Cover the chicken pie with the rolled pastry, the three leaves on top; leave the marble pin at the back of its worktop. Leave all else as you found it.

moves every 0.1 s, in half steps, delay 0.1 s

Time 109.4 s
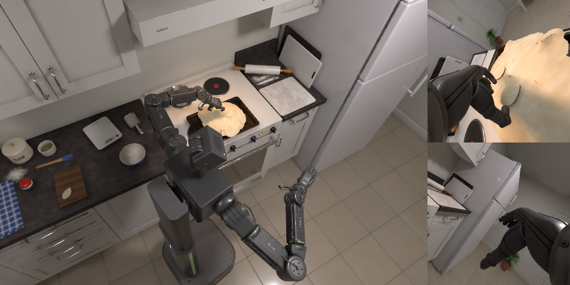C555 R614819423530578555553438558080t513489603i518589604m503589605r489590602l477587586e577807311 L504840550503597522400503500035t512494593i513428594m505464562r492466555l482467550e418780505

L475470476523466481500
L475480476523464481500
L477484477523464479500
L479484477525464479500
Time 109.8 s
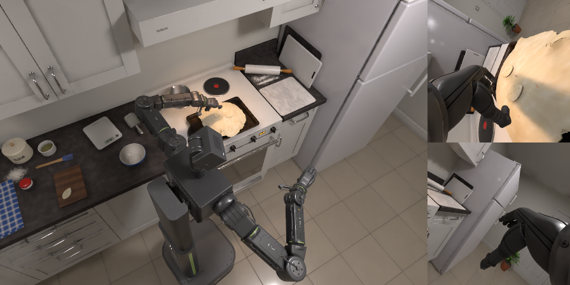C555 R614818423530578555553438558080t513489603i518589604m503589605r489590602l477587586e577807311 L500836547507593537403515480035t512494593i513428594m505464562r492466556l482467550e409778499

L479486477525466479500
L479486477523466481500
L482486481521470483500
L486488486518476484500
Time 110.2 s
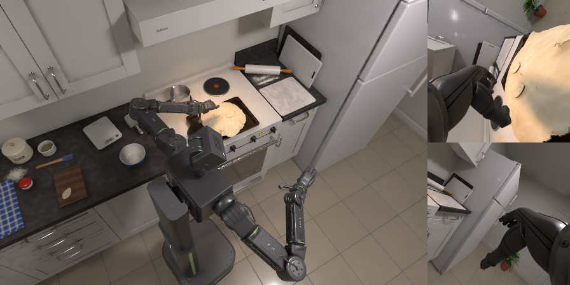C555 R614818423530578555553438558080t513489603i518589604m503589605r489590602l477587586e577807311 L497834544508586550411529464035t512494593i513428594m505464562r492466556l482467550e404777495

Re500500498 L491490491514484490500e491510493
L495494493
L496496497502496498500
hold
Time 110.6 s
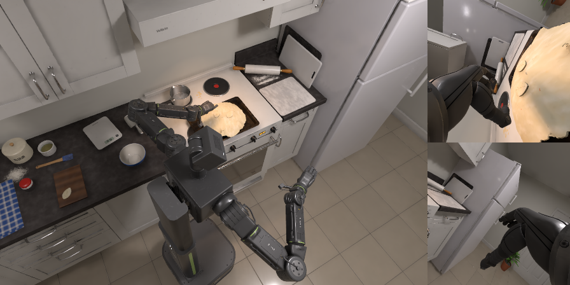C555 R614819423530578555553438558080t513489603i518589604m503589605r489590602l477587586e577807311 L496832543508583556415535460035t512494593i513428594m505464562r492466556l482467550e403778494

hold
hold
B500500502
B499500507
B497501514
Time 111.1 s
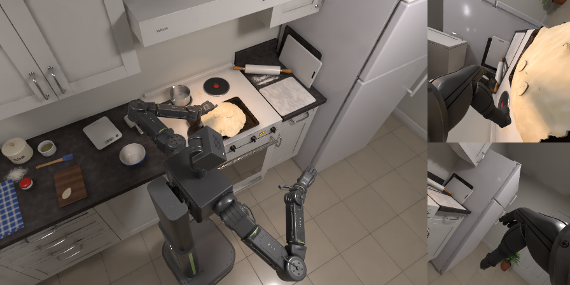C555 R614819424530578555552438559080t513489603i518589604m503589605r489590602l477587586e577807312 L495832543508583556416535459035t512494593i513428594m505464562r492466556l482467550e402779493

B495501522
L496498497 B494501530
B492501537
B491502543
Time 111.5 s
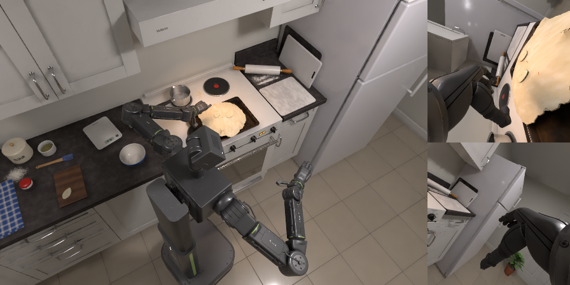C555 R609818433526578557548438562080t513489603i518589604m503589605r489590602l477587586e581806320 L481832543503583556419535453035t512494593i513428594m505464562r492466556l482467550e390779485

B490502549
B489502555
B488502561
B487502566
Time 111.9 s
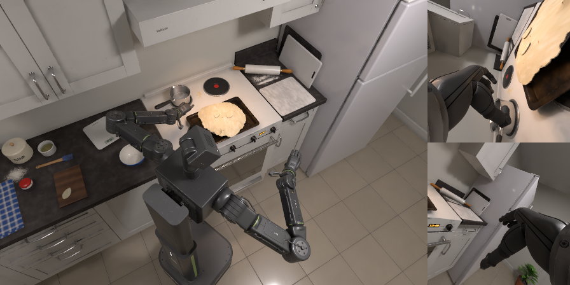C555 R595819451516578561537438569080t513489603i518589604m503589605r489590602l477587586e586806336 L452832540495583556427535441035t512494593i513428594m505464562r492466556l482467550e371779467

B485502570
B484502574
B484502577
B484502579
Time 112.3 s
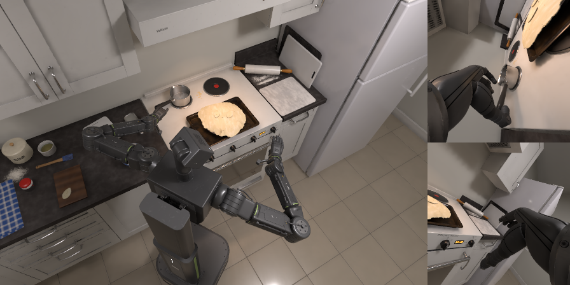C555 R572818473503578563521438576080t513489603i518589604m503589605r489590602l477587586e589806359 L413832527482583553442535426035t512494593i513428594m505464562r492466556l482467550e349779438

B484502581
B484502582
B483502582
B483502581
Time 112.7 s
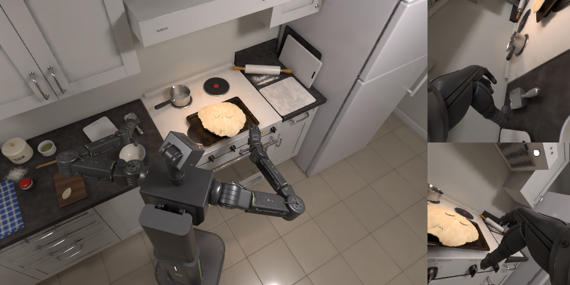C555 R546819489489578562504438579080t513489603i518589604m503589605r489590602l477587586e587807378 L378832507471583548459535416035t512494593i513428594m505464562r492466556l482467550e337779411

B484502580
B484502579
B484502576
B485502573
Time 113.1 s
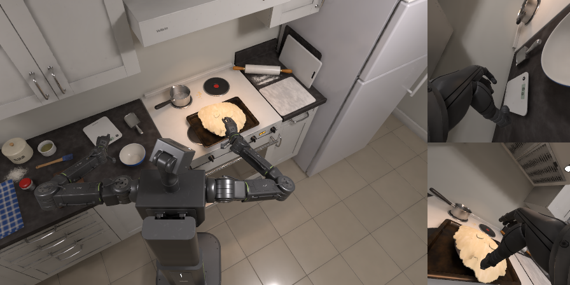C555 R512818499474578557485438577080t513489603i518589604m503589605r489590602l477587586e580807402 L345832476460583540482535408035t512494593i513428594m505464562r492466556l482467550e329779372

B487502569
B487502564
B488502559
B489502553
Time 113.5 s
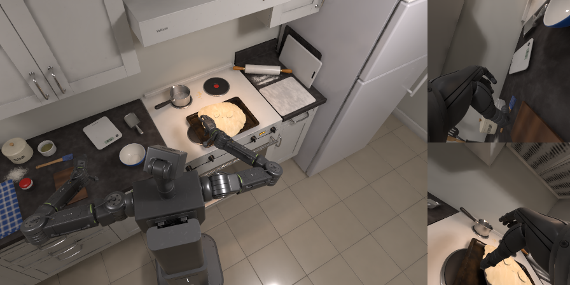C555 R482818501463578550469438572080t513489603i518589604m503589605r489590602l477587586e568807420 L324832443453583530501535406035t512494593i513428594m505464562r492466556l482467550e330779338

B491502547
B492502541
B493501535
B494501527
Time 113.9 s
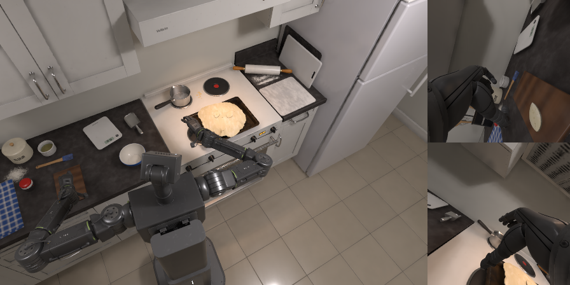C555 R459818498455578544457438566080t513489603i518589604m503589605r489590602l477587586e556807434 L312832415448583522517535408035t512494593i513428594m505464562r492466556l482467550e336779311

B496501519
B498500512
hold
hold
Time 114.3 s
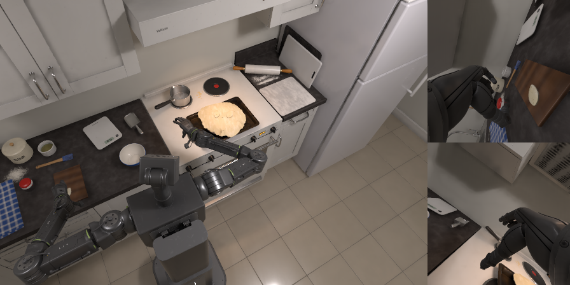C555 R452818496453578541454438564080t513489603i518589604m503589605r489590602l477587586e553807437 L309832405447583520521535409035t512494593i513428594m505464562r492466556l482467550e338779305

hold
hold
hold
L502494498
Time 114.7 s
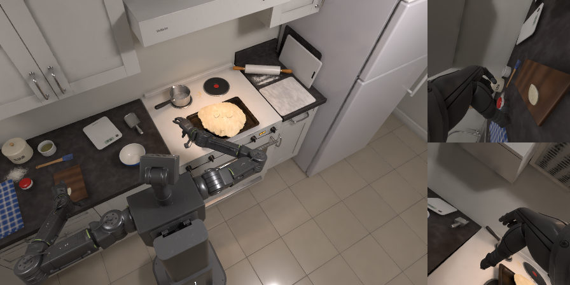C555 R452818497453578541454438564080t513489603i518589604m503589605r489590602l477587586e554807436 L310832406447583520521535409035t512494593i513428594m505464562r492466556l482467550e338779305

L502486498
L502470498
L502458502502500498500
L504452517509494493500
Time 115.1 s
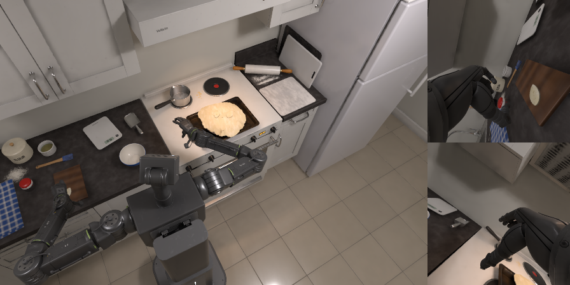C555 R452819497453578541454438564080t513489603i518589604m503589605r489590602l477587586e554807436 L310830406447583520521535409035t512494593i513428594m505464562r492466556l482467550e339778304

L503458535516486486500
L505478551523480479500
L506496561528478476500
L507510564528476474500
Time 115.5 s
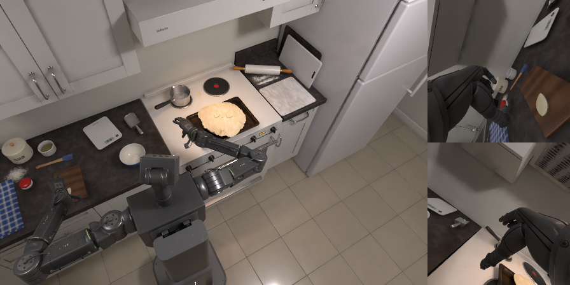C555 R452818496453578541454438564080t513489603i518589604m503589605r489590602l477587586e554807436 L310824412453585524532541415035t512494593i513428594m505464562r492466556l482467550e335779310

L507516564530476474500
L507518564530474474500
L507520564530476474500
L509518566530476474500
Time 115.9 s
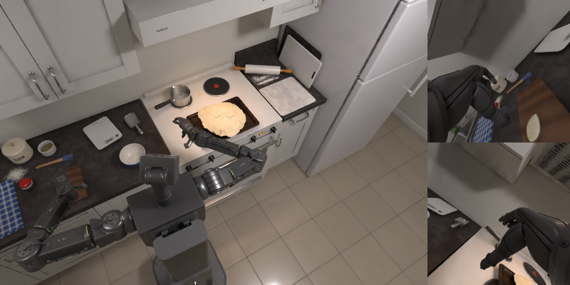C555 R452818496453578541454438564080t513489603i518589604m503589605r489590602l477587586e554806436 L311827424463587532551548429035t512494593i513428594m505464562r492466556l482467550e331780322

L509520564530476474500
L509520564530476476500
L508518560528476476500
L507516549523480479500
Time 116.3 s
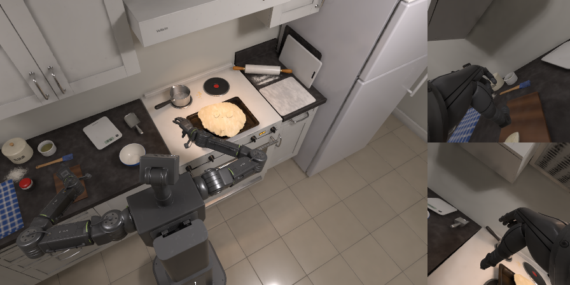C555 R452818497453578541454438564080t513489603i518589604m503589605r489590602l477587586e554806436 L313830436471586543568550446035t512494593i513428594m505464562r492466556l482467550e328783334

L505510537518484484500
L503506521
L503502508
L502500500502500498500
